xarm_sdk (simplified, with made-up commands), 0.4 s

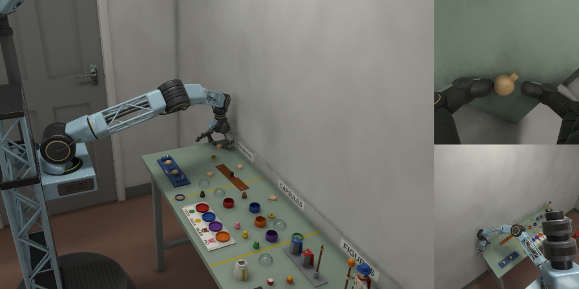R 878 235 5, 2 5 -100, -54 84 3, 40, tips 0 -33 158, 30 124 157, 0 30 160, -30 124 158. Base. Camera 14 -1658 1138, 36 80 -47, 92 -40 2
arm.set_servo_cartesian([878.4, 234.8, 4.8, 178.1, 2.3, -147.1])
arm.set_gripper_position(223)
arm.move_thumb(0.0, -32.9, 157.8)
arm.move_index(30.3, 124.3, 156.9)
arm.move_middle(0.0, 30.3, 159.7)
arm.move_ring(-30.3, 123.8, 157.8)
base.move(0.0, 0.0, 0.0)

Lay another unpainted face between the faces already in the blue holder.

arm.set_servo_cartesian([878.4, 234.9, 4.4, 178.1, 2.3, -147.0])
arm.set_gripper_position(166)
arm.move_thumb(0.0, -27.9, 157.7)
arm.move_index(30.3, 124.3, 157.4)
arm.move_middle(0.0, 25.4, 159.7)
arm.move_ring(-30.3, 125.3, 157.1)
base.move(-0.1, 0.0, 0.0)
